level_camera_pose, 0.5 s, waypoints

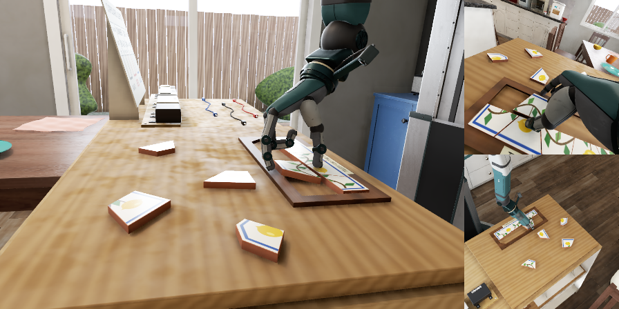R 103 161 506, 10 92 -39, -99 4 -15, 41, tips 15 8 124, 15 85 125, 7 43 74. Camera 203, 1 29 96, 100 -3 0
R526540377510592461401504485041t500500500i500500500m500500500

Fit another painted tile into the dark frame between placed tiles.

R530540377510592461401504484041i500501500
